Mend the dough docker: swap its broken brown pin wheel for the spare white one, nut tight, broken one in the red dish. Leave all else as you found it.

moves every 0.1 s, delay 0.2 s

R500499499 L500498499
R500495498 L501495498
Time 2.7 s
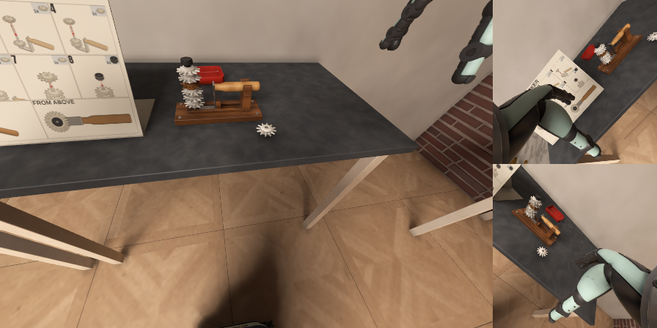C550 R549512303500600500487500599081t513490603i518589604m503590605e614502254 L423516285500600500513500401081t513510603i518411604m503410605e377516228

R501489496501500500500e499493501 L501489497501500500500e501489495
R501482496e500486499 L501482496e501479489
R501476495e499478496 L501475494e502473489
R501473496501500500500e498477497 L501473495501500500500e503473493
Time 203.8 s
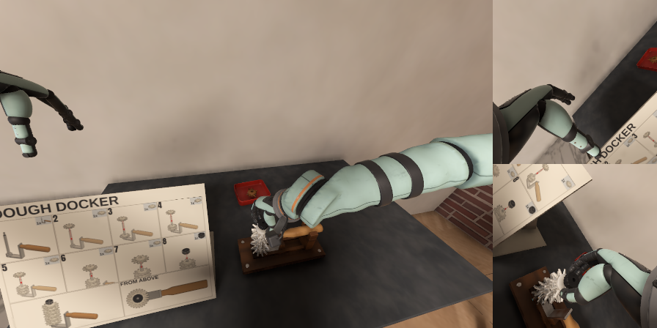C535 R514594316502600499432502573029t513519604i521560605m506561605e601528291 L418534316500600500514500401081t513510603i518411604m503410605e376524244

R500498501500452502500
R500498501500450502500
R500497500500448501500m500501500
R499498499499447501500
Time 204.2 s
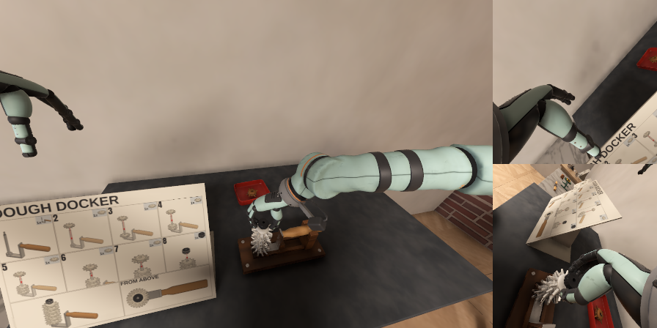C535 R514593316502600500400502508030t513518604i521561605m506560605e603535292 L418533316500600500514500401081t513510603i518411604m503410605e377524244

R499498498499446501500i499500500
R500498498499451501500t500504500i499497500m500496500
R500498499500467500500t500505500i500496500
R500498499500485500500m500496500
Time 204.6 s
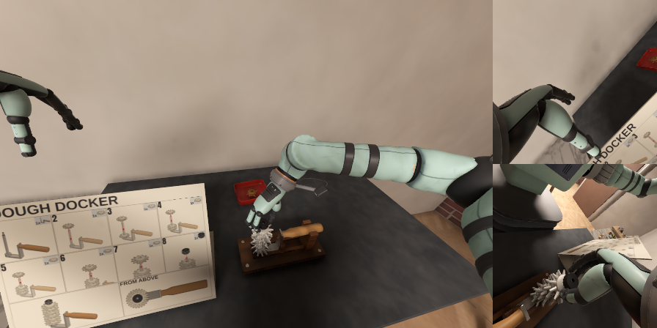C535 R514593316500600500425500433030t513518604i520561605m506561605e592544301 L418534316500600500514500401081t513510603i518411604m503410605e377524244

R500498498500499500500t500499500i500496500m500496500
R501499498500513500500t500503499i499500500m500499500
R501499499500533499500t500509498i499498500m500497499e521493488
R501499499500548499500t501515496i499497499m499496498
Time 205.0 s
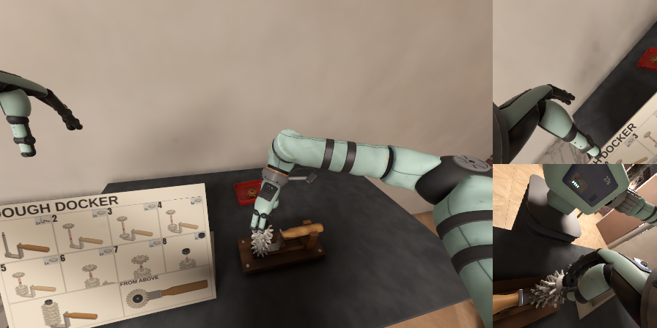C535 R514593316500600500437500422024t513520605i520556605m506557605e591544302 L418534316500600500514500401081t513510603i518411604m503410605e377524244

R501498499501553500500t502513497i500495499
R501498499501553500500t503513497i499493498m499494498
R501499499500552501500m500494498
R500499499500550501500
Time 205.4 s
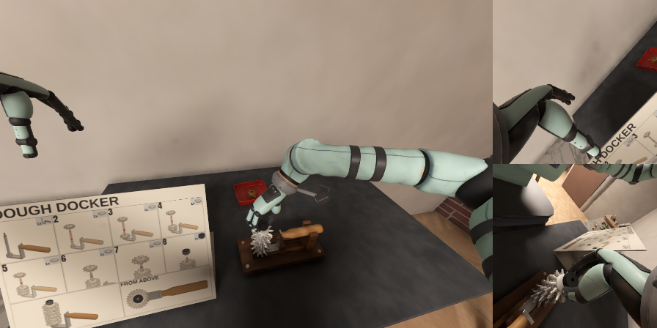C535 R514594316502600500402502483021t512523604i520557605m505557605e603538294 L418534316500600500514500401081t513510603i518411604m503410605e376524244

R500498498500548500500
R501498498501547500500
R500498499501549500500e480485509
R500498499501552500500
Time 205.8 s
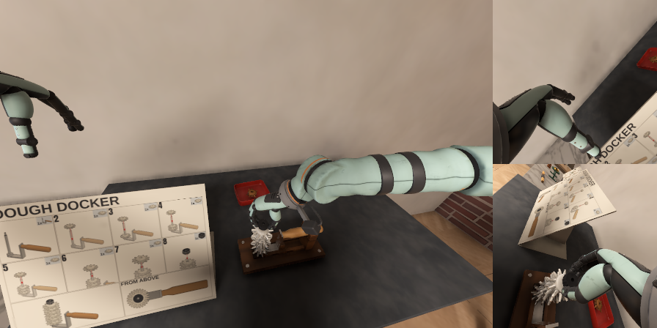C535 R514594316501600498417502555021t512523604i520557605m505556605e603529291 L418534316500600500514500401081t513510603i518411604m503410605e377524244

R500498499501554499500
R499498500501554499500
R499498499502554499500
R500498499502554498500t502511498i500494499
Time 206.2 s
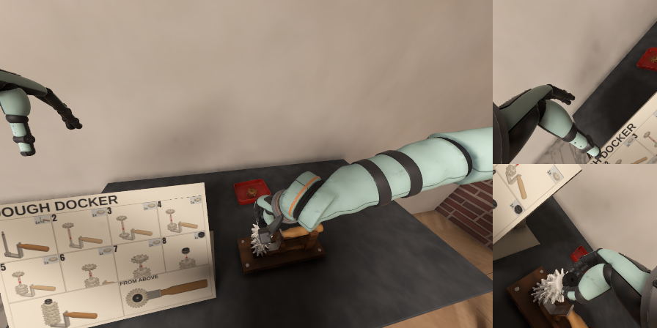C535 R514593315500600498481502598021t513523604i520557605m505556605e585520297 L418533316500600500514500401081t513510603i518411604m503410605e377524244

R501498499501541498500t501505499i500497499m500498499
R501498499501524499500t500499500i500501500m500501500
R501498500501511499500m500501500
Rt500498500i499502500m500502500
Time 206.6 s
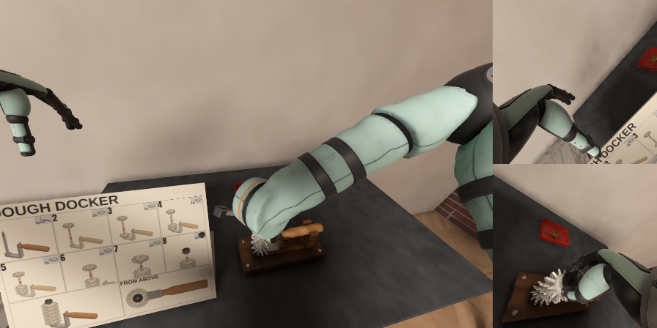C535 R514593316500600499547501588022t512522604i520557605m505557605e566510297 L418533316500600500514500401081t513510603i518411604m503410605e377524244

Rt500498500i500502500m500502500
R501498499500500500500i500502500m500502500
Ri500501500
R501499499500496500500t501498500m500501500
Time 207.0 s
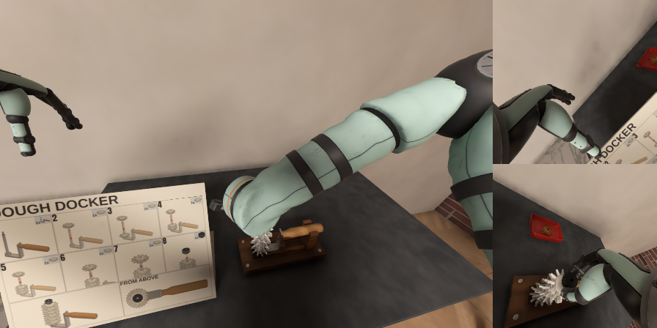C535 R514593316500600500552500585027t512520604i520560605m505559605e564509297 L418533316500600500514500401081t513510603i518411604m503410605e377524244

R501499499500491501500m500501500
R501498498500477501500i500501500
R501498498500458501500
R502499499500449501500m500501500
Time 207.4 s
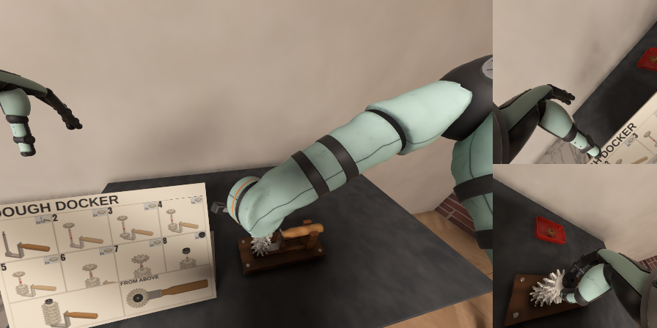C535 R514593316500600500535500594030t513518604i520560605m505560605e570512298 L418533316500600500514500401081t513510603i518411604m503410605e377524244

R503499500500447501500e559531491
R502499499500446501500
R501499498500446501500
R501499499500448501500
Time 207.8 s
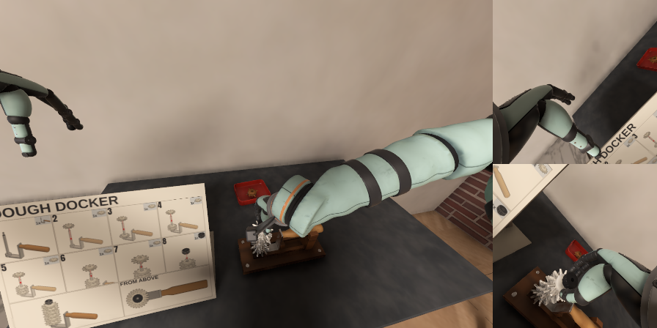C535 R513593316501600499457501590031t513518604i520561605m505561605e594525295 L418534316500600500514500401081t513510603i518411604m503410605e376524244

R500498500500451501500
R500498501500453502500e511515497
R500498501500452502500
R500499500499451501500
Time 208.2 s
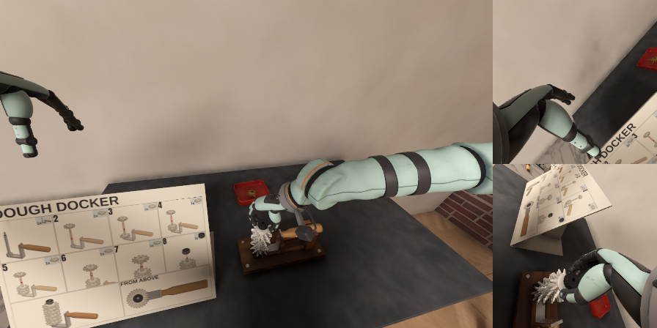C535 R514593316501600500406501535031t513518604i520561605m505561605e604531290 L418534316500600500514500401081t513510603i518411604m503410605e377524244

R499499499499448501500
R499498499499446502500
R499498499499446501500
R499498498499452501500t500504500i500497500m500497500
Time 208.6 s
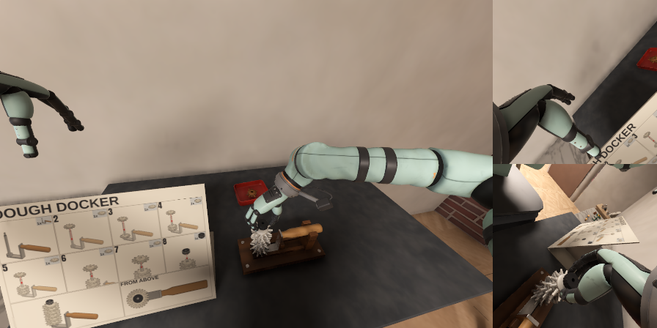C535 R514593316500600500409500458031t513518604i520561605m505561605e599541297 L418534316500600500514500401081t513510603i518411604m503410605e377524244

R499498498500468500500t500505500i500496500m500496500
R500499498500485500500i500496500m500496500
R501499498500499500500t500504500i500496500m500496500
R501498499500513499500t500502500i501500500m500499500
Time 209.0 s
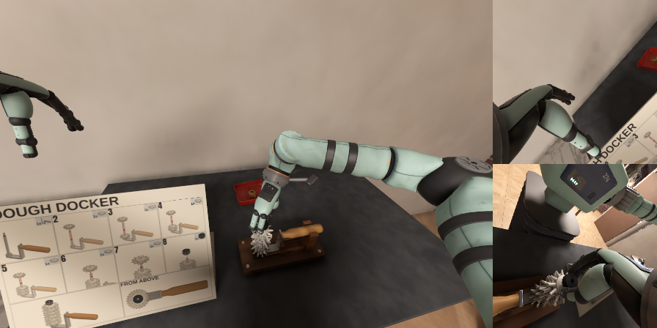C535 R514593316499600500441499419025t513521604i520558605m505558605e590545303 L418534316500600500514500401081t513510603i518411604m503410605e377524244

R501499499500533499500t500506498i500499499m500498499
R501499499500548500500t501509497i500498499m500497498e531489481
R501498499500553500500t502510497i499496499m500496498
R501498499500553500500t502510498i499495499
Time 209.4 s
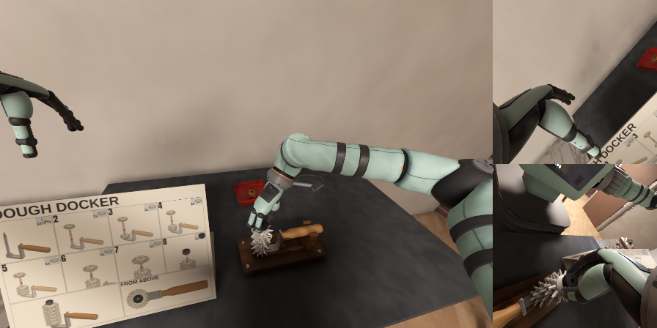C535 R514593316501600500412501453022t512522604i520557605m505557605e598542298 L418534316500600500514500401081t513510603i518411604m503410605e377524244

R500498499500552501500t502510498m500495499
R500498498500549501500i499494499
R500498497500547500500t502511497m499494498
R500499498500547500500i499493499
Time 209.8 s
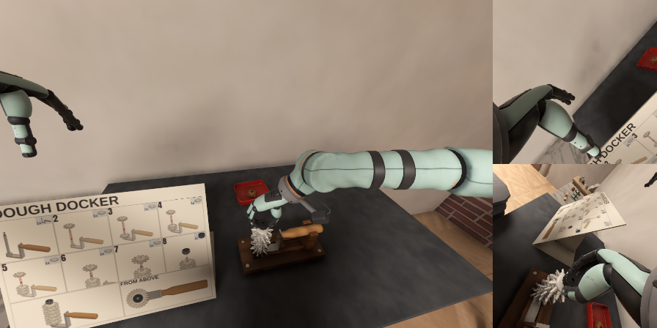C535 R514593316501600499405501530021t512523604i520557605m506557605e605532291 L418534316500600500514500401081t513510603i518411604m503410605e377524244

R500499499501550500500
R500498500501553500500
R500498500501554500500e456478518
R500498499501554499500
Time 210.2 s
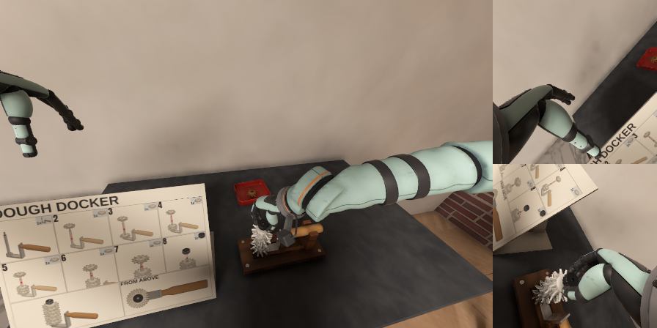C535 R514593316500600498452501588021t513523604i520557605m505557604e597527294 L418534316500600500514500401081t513510603i518411604m503410605e377524244

R500498499501554498500
R500498499501553498500t502510498m500495499
R501498499501541499500t501505499i499497499m500498499
R501498499501524499500t500499500i500501500m500501500
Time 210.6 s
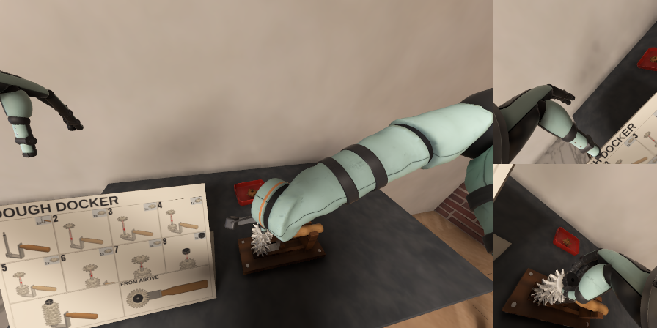C535 R514593316499600499531501595021t513523604i520557605m505557604e572514299 L418534316500600500514500401081t513510603i518411604m503410605e377524244

R502498499500508499500e487494498
R502498499500495499500t500498500i500502500m500502500
R501498499500477500500t500498500i500502500m500502500
R501499499500458501500i500502500m500502500
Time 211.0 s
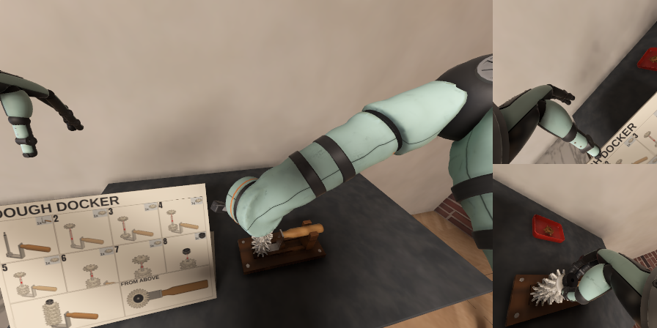C535 R514593316500600499547500588024t512521604i520558605m505558605e566510298 L418534316500600500514500401081t513510603i518411604m503410605e377524244

R502499499500449501500
R502499499500446501500t500499500i500501500
R501499499501446501500t500498500i500501500
R501499499501446501500
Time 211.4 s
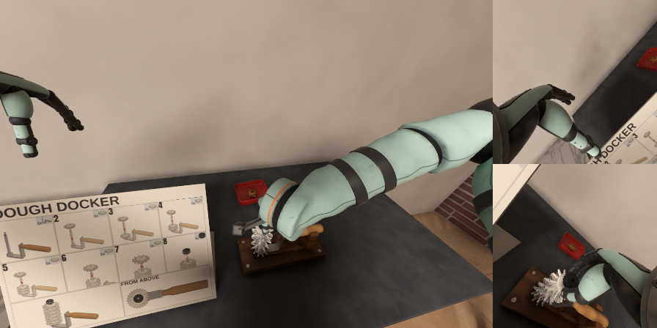C535 R513593316500600499476502597028t512520604i520560605m505560605e589523297 L418534316500600500514500401081t513510603i518411604m503410605e377524244

R501499499500448501500
R501498500499451502500
R500498501500452502500
R500498501500452502500e502520505
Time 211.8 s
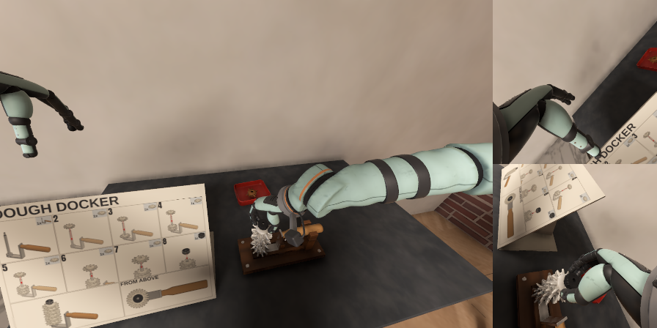C535 R514594315502600499414502551030t512518604i520561605m505561605e604530291 L418534316500600500514500401081t513510603i518411604m503410605e377524244

R500498500500451501500m501501501
R500498499499449501500
R499498499499447501500
R499498499499446501500
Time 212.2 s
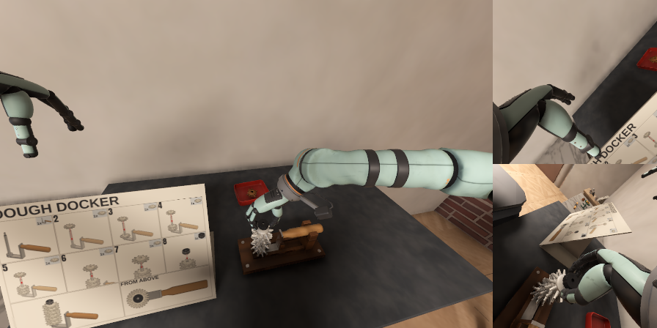C535 R514594316501600500402501478030t512518604i520561605m505561605e602539295 L418534316500600500514500401081t513510603i518411604m503410605e377524244

R499498498499451501500t501503501i500496500m500496500
R499498498499467501500t501504501i500495500m500494500
R500499499500485500500t500504500i500495500
R500499498500500499500t500502499i500499499m500499499
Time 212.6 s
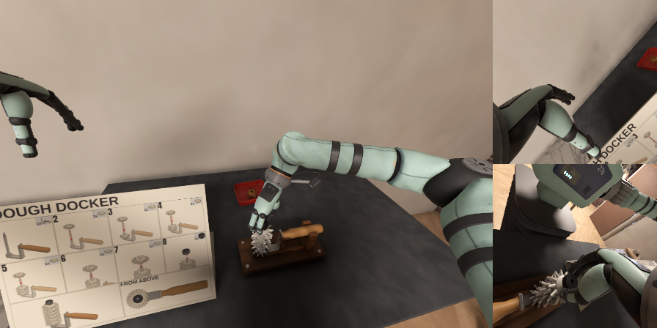C535 R514593316499600499439499421026t513519605i520558605m506559606e591545302 L418534316500600500514500401081t513510603i518411604m503410605e377524244

R501498498500514499500t500507498i499498499m500499499
R501499499500532500500t501512497i499496499m500497498e522493488
R500499499500547500500t501514497i499495499m500495498
R501498499500553500500t502513497i499494499m499494498
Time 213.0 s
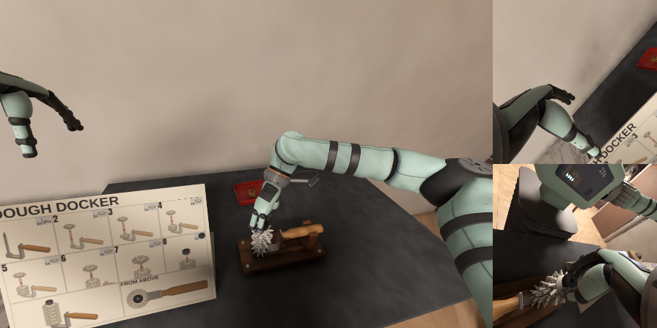C535 R514593316500600500423500436023t512521604i520557605m506557605e594544300 L418534316500600500514500401081t513510603i518411604m503410605e377524244

R501499499500554500500m499494498
R501499498500552500500t503512497
R500499498500549500500i499493498
R500499498500547500500
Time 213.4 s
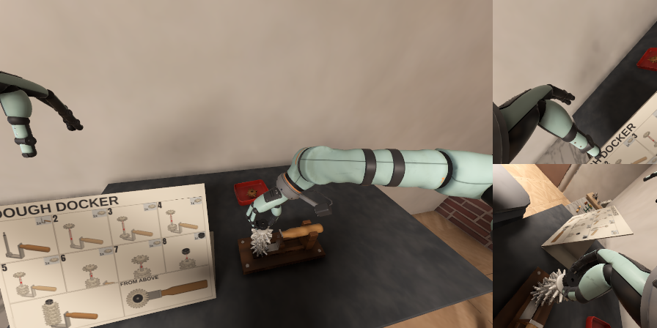C535 R514593316501600499401501512021t511523604i520556605m505557605e604535292 L418534316500600500514500401081t513510603i518411604m503410605e377524244

R500499498500547500500
R500499499501550500500
R500498499501553500500
R500498500501554500500e456478518
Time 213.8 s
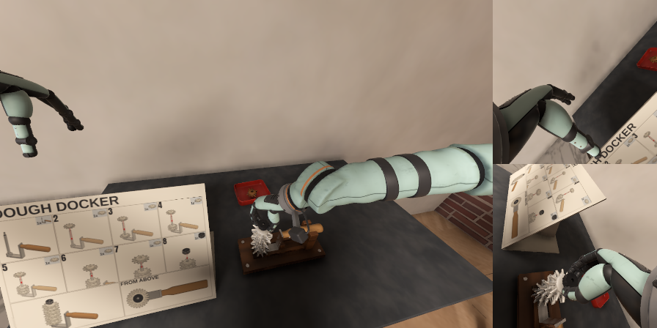C535 R514594316500600498435501576021t512523604i520556605m505556604e601528292 L418534316500600500514500401081t513510603i518411604m503410605e377524244

R500499500501554499500
R500499499501554498500
R500498499501554498500t503511497i499494499
R501498499501541498500t501505499i500498500m500498500
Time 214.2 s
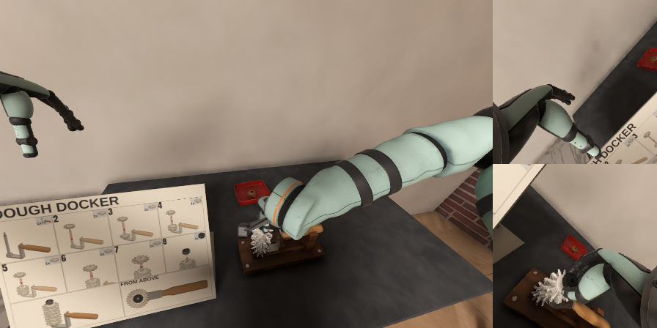C535 R514594316499600499512502599021t512523604i520556605m505556604e579518299 L418534316500600500514500401081t513510603i518411604m503410605e377524244

R501498499501524499500t500499500i500501500m500501500e469484496
R501498499500511499500
Rt500498500i500502500m500501500
Rt500498500i500502500m500502500
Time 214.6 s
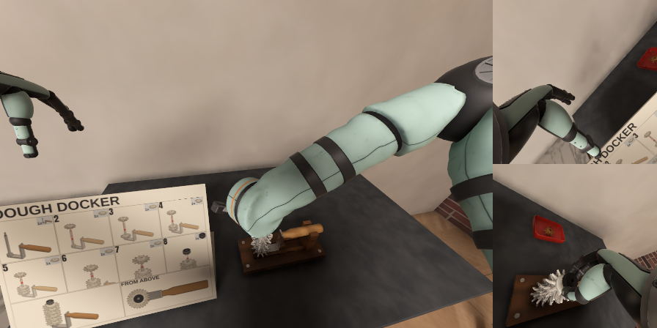C535 R514594316499600499552501586024t511521604i520557605m505558605e565510298 L418534316500600500514500401081t513510603i518411604m503410605e377524244

Rt500498500i500502500m500502500
hold
Rt501498500
R502499499i500501500m500501500
hold
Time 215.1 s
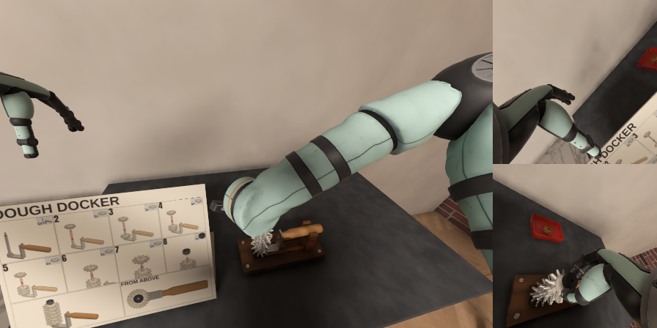C535 R514594316500600499552501586028t511519604i520560605m505560605e564510298 L418534316500600500514500401081t513510603i518411604m503410605e377524244

R502499499i500501500
hold
Rm501501500
R501499499
R501499499501499500500
R500499499501495500500
